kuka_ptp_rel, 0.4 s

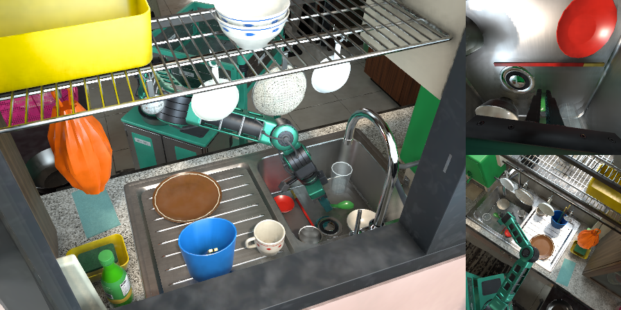R joints -40 70 68 82 43 22 -82, 399 694 714, -26 36 -89, -81 -59 0, 11. Camera 1413 881 1835, -66 -35 -66, -45 89 -3

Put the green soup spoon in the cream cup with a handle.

PTP_REL {A1 0.50, A2 -1.14, A3 0.34, A4 0.43, A5 0.14, A6 0.89, A7 0.36}
GRIP(0.5)
